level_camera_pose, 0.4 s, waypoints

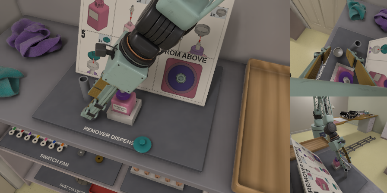R -151 572 462, -56 83 5, 10 1 100, 71. Camera 668, 1 76 65, 100 -1 0
R462643365444583505510501600071

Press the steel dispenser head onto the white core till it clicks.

R461645365443582506510500599071
